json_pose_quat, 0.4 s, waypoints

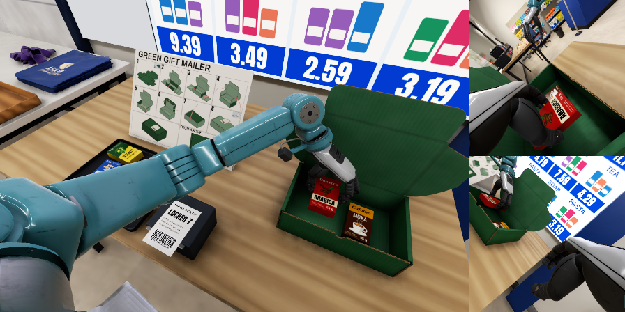R 478 -339 144, 31 14 -94, 85 40 34, 42, tips 15 18 124, 21 75 126, 4 75 125. L 563 47 89, 0 0 -100, -13 99 0, 53, tips 15 -13 124, 21 -81 126, 4 -81 125. Base. Head 34 45. Camera 165 46 542, 59 40 -70, 56 -83 0
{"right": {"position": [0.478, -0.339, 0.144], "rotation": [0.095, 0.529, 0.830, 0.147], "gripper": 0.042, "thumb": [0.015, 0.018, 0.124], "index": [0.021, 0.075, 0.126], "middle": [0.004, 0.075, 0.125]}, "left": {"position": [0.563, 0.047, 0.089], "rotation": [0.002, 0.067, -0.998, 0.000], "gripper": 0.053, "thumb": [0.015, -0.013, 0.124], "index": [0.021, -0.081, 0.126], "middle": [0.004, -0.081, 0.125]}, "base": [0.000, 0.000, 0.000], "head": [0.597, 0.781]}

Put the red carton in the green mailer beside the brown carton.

{"right": {"index": [0.021, 0.075, 0.125]}, "left": {"position": [0.563, 0.047, 0.031], "rotation": [0.001, 0.069, -0.998, 0.001], "gripper": 0.038, "thumb": [0.015, -0.023, 0.123], "index": [0.021, -0.076, 0.125], "middle": [0.005, -0.075, 0.124]}}
